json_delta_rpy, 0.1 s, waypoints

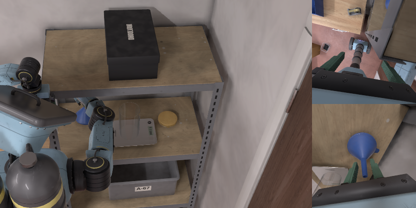R 623 -185 1124, 14 -32 -94, 92 39 0, 36. L 290 -30 1437, 0 0 -100, 0 -100 0, 110. Camera -775 -280 2558, 69 -13 -72, -13 -99 6

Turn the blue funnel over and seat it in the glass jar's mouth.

{"right": {"position": {"x": 0.4, "y": 0.0, "z": 0.1}, "rotation": {"roll": 0.1, "pitch": -0.1, "yaw": 0.0}, "grip": 0.00}, "left": {"position": {"x": 0.1, "y": 0.0, "z": 0.0}}}
